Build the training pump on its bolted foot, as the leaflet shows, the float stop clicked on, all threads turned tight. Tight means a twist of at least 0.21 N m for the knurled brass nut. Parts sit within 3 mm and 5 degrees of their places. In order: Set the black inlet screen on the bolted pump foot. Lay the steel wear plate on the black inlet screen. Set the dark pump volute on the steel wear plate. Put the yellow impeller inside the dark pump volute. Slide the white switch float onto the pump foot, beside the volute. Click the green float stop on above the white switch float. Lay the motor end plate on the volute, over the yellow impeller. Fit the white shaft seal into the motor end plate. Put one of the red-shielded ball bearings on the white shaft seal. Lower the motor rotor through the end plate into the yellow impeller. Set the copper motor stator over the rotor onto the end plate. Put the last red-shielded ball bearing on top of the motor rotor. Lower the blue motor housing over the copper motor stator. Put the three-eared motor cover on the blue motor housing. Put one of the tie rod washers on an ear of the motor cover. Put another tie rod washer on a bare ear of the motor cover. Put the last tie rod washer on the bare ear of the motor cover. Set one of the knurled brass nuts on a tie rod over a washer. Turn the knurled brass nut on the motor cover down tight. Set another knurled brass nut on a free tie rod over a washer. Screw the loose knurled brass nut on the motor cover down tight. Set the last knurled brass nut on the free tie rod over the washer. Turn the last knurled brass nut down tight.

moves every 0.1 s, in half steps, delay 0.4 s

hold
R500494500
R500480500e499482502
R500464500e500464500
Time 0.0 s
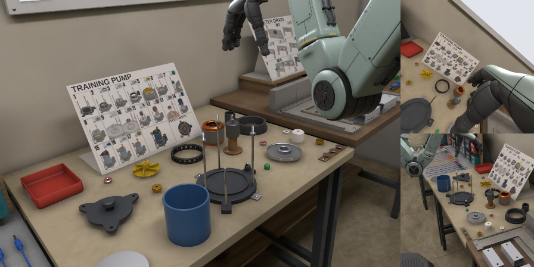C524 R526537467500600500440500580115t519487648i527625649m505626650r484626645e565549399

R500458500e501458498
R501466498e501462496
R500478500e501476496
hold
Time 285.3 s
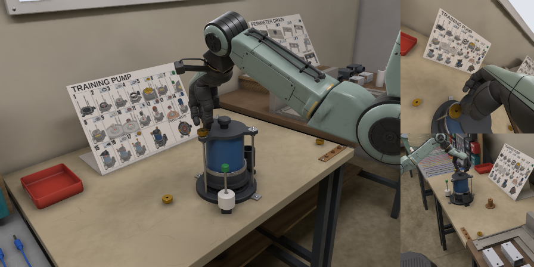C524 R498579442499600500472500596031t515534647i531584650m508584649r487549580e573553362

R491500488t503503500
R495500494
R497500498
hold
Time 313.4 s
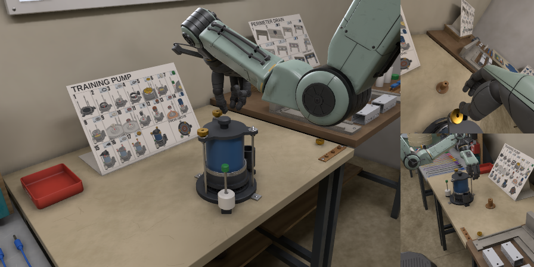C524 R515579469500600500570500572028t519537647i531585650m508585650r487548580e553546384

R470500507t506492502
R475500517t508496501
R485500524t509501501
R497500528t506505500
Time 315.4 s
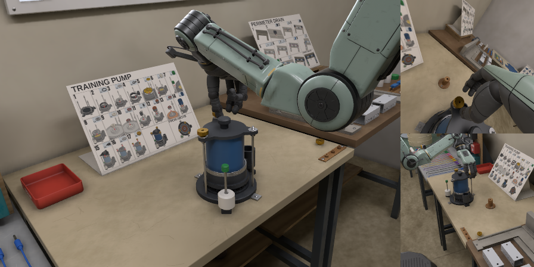C524 R510579464501600501569499572040t515526649i531585650m508585650r487548580e552546382

hold
hold
hold
R500500520
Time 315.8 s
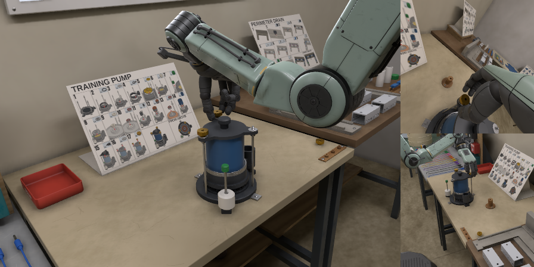C524 R506579464501600500569499572038t519527649i531585650m508585650r487548580e549544383

R503500540
R509500539
R517502530
R525500523t500506499
R530500513t499508499
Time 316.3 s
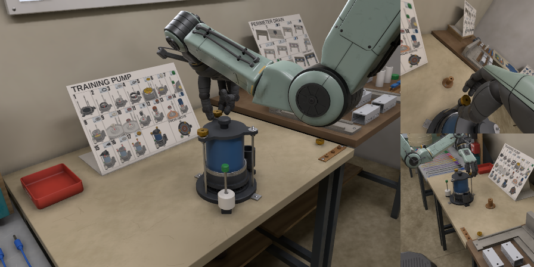C524 R506579467500600500569499572039t519527649i531585650m508585650r487548580e548543386

R532500501t496509499
R530500490t494507499
R525500479t490505499
R518500469t490500500
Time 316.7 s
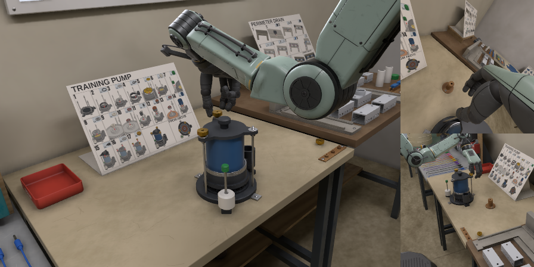C524 R509579473500600500569500572043t524523649i531585650m508585650r487548580e549543388

R505502466t491495501
R493504470t494491501
R479504477t497490501
R474502485t501489501
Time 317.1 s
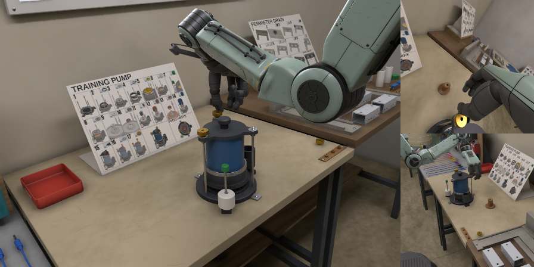C524 R514579472500600500570500572029t522537647i531585650m508585650r487548580e553545385

R471500496t504491501
R471500506t507494501
R477500518t508497501
R485500526t509501501
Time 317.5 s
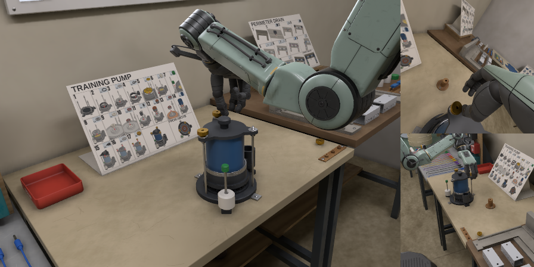C524 R513579466501600500569499572035t512531648i531585650m508585650r487548580e553546383

R499498529t506504501
R510500527t504507500
R520498520t502509500
R526498512t499509499
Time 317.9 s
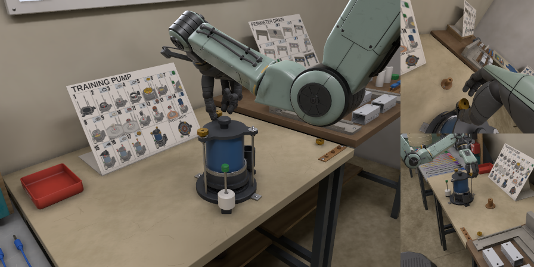C524 R507579468501600500569499572046t517520649i531585650m508585650r487548580e549543386

R529500501t497508499
R527500490t494505499
R524500478t491504499
R517500470t490500499
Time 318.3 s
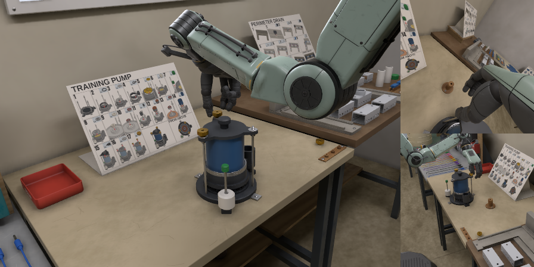C524 R509579473500600500569500572040t525525650i531585650m508585650r487548580e549543388

R505502466t490495500
R493504470t493491501
R479504477t496489501
R472502484t500488502
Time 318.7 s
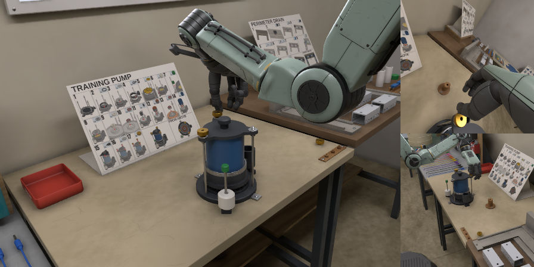C524 R514579472500600501570500572029t524536648i531585650m508585650r487548580e553545385

R469502495t503489502
R470500507t506492502
R477500518t508496501
R485500524t508501500
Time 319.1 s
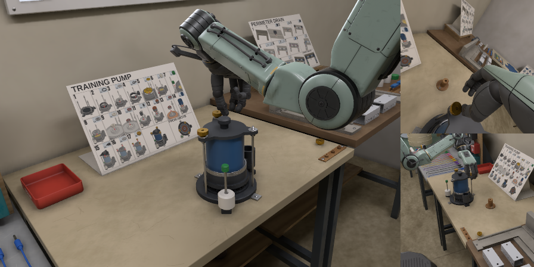C524 R513579466500600500569499572034t513532647i531585650m508585650r487548580e553546383

R497500528t506505500
R510500527t504507500
R520498520t502508499
R526498512t499509499
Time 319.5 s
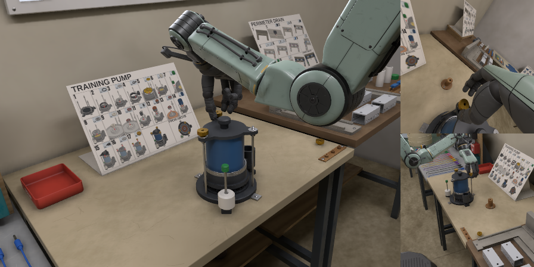C524 R508579468501600500569499572047t517519649i531585650m508585650r487548580e549544386

R529500501t497509499
R527500490t494507499
R525500479t491505499
R520502470t489501500
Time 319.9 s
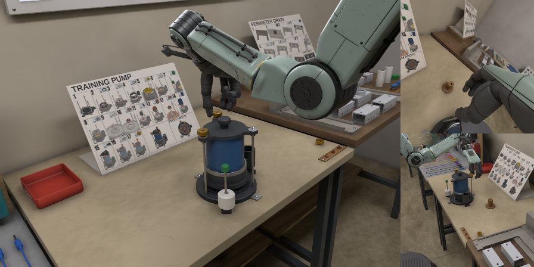C524 R509579473500600500569500572042t525523649i531585650m508585650r487548580e549543388

R506504465t489496500
R493504465t493492501
R480502470t497490501
R472500477t500491502
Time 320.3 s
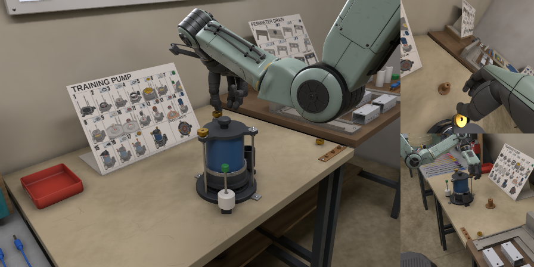C524 R514579472500600501570500572030t524536647i531585650m508585650r487548580e553545385

R469500485t502493501
R470500493t504496501
R476500499t504501500
R484500501
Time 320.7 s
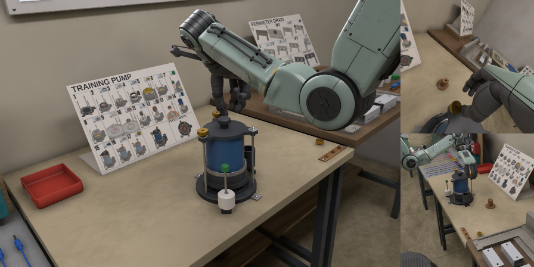C524 R513579465500600501569499572036t514530648i531585650m508585650r487548580e553546382

R492500501
R496500502
Rt501501500
hold
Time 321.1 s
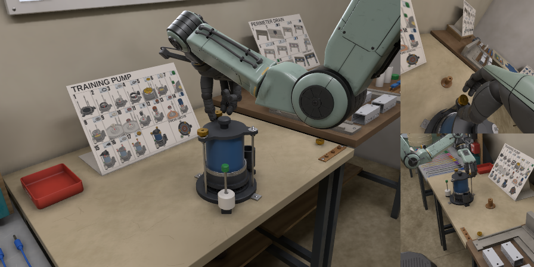C524 R507579464501600500569499572040t518525649i531585650m508585650r487548580e550545383

hold
R500500500500464500500t500504500i500496500m500496500
R500500500500426500500t500505500i500495500m500495500
R504500498500418500500t500505500i500495500m500495500
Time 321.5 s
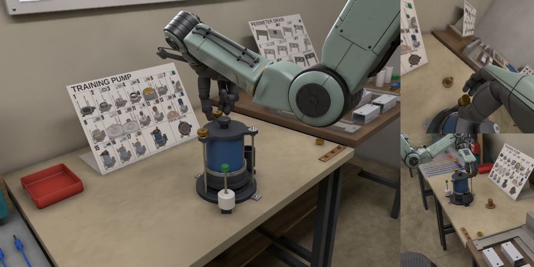C524 R506579464501600500569499572038t519527649i531585650m508585650r487548580e549544383

R504498498500422503500t500505499i499497499m500497499
R501500498500424503500t499500500i500499500m500499500
R500500500502428501500t500502500i500499500m500499500
R500500500502432501500t501509498i500496499m500496499r500500498
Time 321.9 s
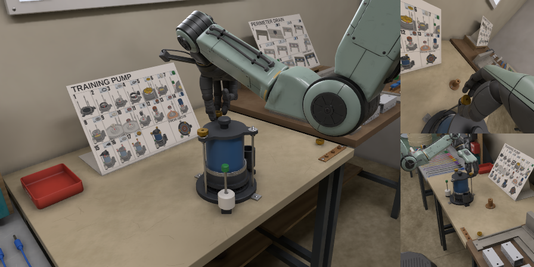C524 R506579464501600500533500594029t520532649i531580650m508580650r487548580e558548377

R500500500502432501500t501516496i499492498m499492497r500500496
R502500501500432503500t500499500i500501500m500501500r500500501
R502498504500434503500
R500498503502434501500t498496501i500504501m501504502
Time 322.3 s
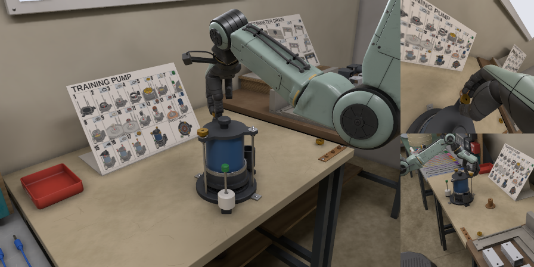C524 R506579464501600500479500598024t520534648i531578649m508578649r487548579e567551372

R499498502500434500500i500502501m500502501
R500500500499432502500i500500501
R501500498499428502500t500501500i500499500
R502500501499426502500m500499500
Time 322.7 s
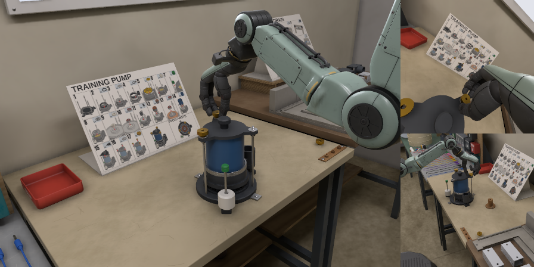C524 R506579464500600501434500575026t520533649i531579650m508579650r487548580e570551374

R502500501499424502500
R502500501498418499500
R500498500498422499500
R500496500497454500500
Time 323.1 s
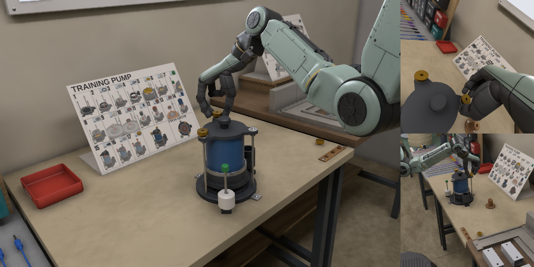C524 R506579464500600501405500530027t519533649i531578650m508579650r487548580e568549384

R500498500497484500500
hold
Rt500503500i500498500m500497500
Rt500506500i500495500m500494500
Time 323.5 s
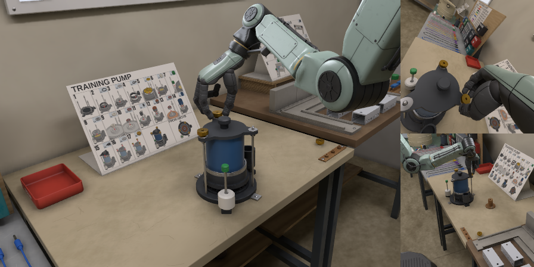C524 R506579464500600500402500481026t520533649i531578650m508578650r487548580e565543397

Ri500495500
Rt500500499i500495500m500499500
Rt501510497i499496498m500495497r500500499
Rt502524493i498491497m499489495r500500497
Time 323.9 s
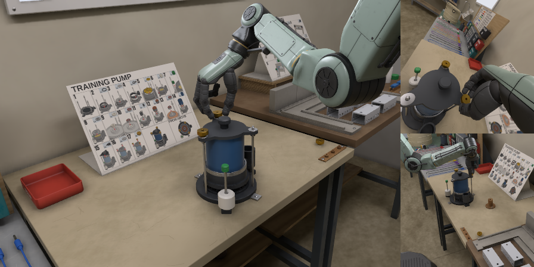C524 R506579464500600500402500479022t520535649i531576650m508576650r487548580e565543398

Rt503533488i498487495m499485493r500500496
Rt503526491i499489496m499488495r500500496
R500500500500510500500t503528489i498487495m499486494r500500496
R498500499500542500500t503530489i497486495m499485494r500500497
R498500499501572498500t504531488m500485493r500500497
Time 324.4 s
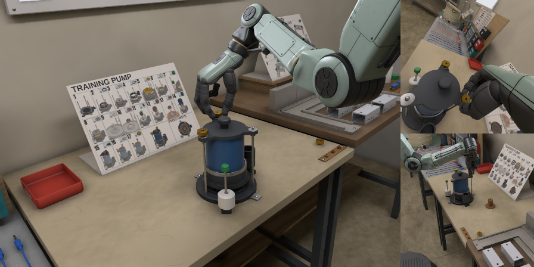C524 R506579464500600500402500479018t519537649i531574650m508574650r487548577e565543398

R498500499503580500500t504534486i497484494m500484493r500501497
R497500500502578501500r500501497
R497500500500576500500r500501497
R499500502500572500500r500501497
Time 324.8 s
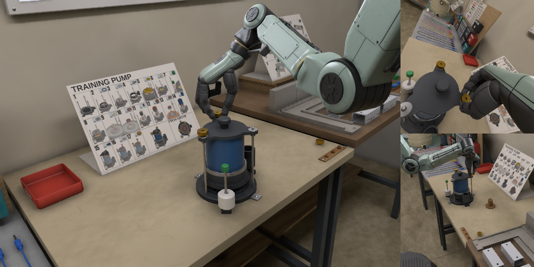C524 R506579464500600499400500508017t519538648i531574650m507574650r487548573e567546390

R499500502503570500500
R498500503503568500500t508534486r500502499
R498500503503566500500
R499500504501566498500
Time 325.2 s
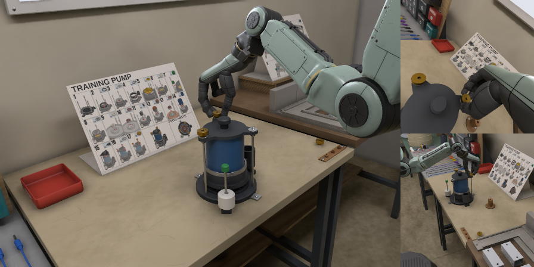C524 R506579464500600499421500561016t516538648i531574649m507574650r487550569e570550377

R499500504500568500500t511534486
R499500504500570500500
R500500503501572498500t515534487m499483492
R498500503501574498500
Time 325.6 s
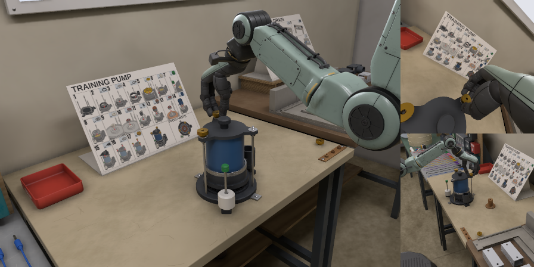C524 R506579464500600500460500591016t514538648i531573649m508574650r487552568e569551372

R499498504500572497500t517534486i496484494
R500498503500546497500
Rt519534486m500488494
R493498502500504500500i497483493m500492496
